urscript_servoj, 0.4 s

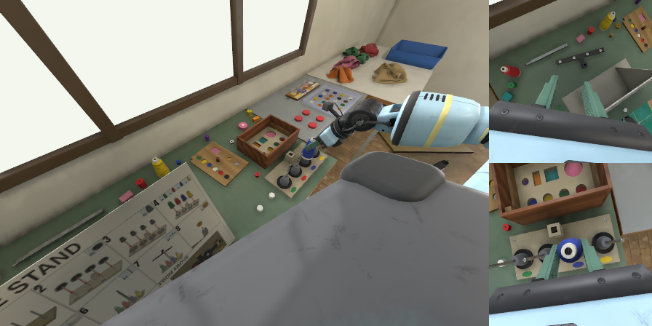R joints 90 97 -87 114 -97 43 3, 424 -500 920, 48 12 -87, 27 -96 1, 38. L joints 121 86 -77 130 -85 78 21, 416 345 1124, 46 -21 -86, -43 -90 0, 42. Torso joints 453. Base. Head -30 50. Camera 152 -39 1363, 56 -32 -77, -50 -87 0
servoj([1.5632, 1.6974, -1.5136, 1.9919, -1.7005, 0.7531, 0.0580]) # right
rq_move(168) # right
servoj([2.1202, 1.4996, -1.3518, 2.2724, -1.4871, 1.3674, 0.3645]) # left
rq_move(157) # left
set_torso([0.453])
set_base([0.000, 0.000, 0.0000])
set_head([-0.5252, 0.8733])

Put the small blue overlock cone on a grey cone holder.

servoj([1.5061, 1.6606, -1.5598, 1.9597, -1.7611, 0.6584, 0.0902]) # right
rq_move(254) # right
set_base([0.000, 0.000, 0.0002])
